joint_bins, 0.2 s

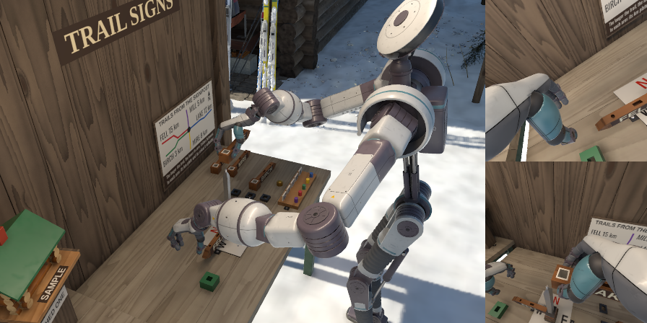R joints 66 7 -59 109 26 -91 82, 616 255 399, 1 45 -90, 100 -1 1, 38, tips 21 28 153, 30 85 155, 6 86 154. L joints 43 78 -53 97 59 -36 29, 628 563 155, 1 0 -100, -100 0 -1, 62, tips 22 -16 153, 29 -98 154, 6 -99 155. Torso joints 552. Base. Camera -111 1559 1347, 38 -74 -56, -90 -43 -3

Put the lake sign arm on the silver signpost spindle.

127 127 127 132 126 124 131 50 128 128 128 128 128 128 128 128 128 128 128 128 128 128 128 128 134 128 128 128 128 128 128 128 128 128 128 128 128 128
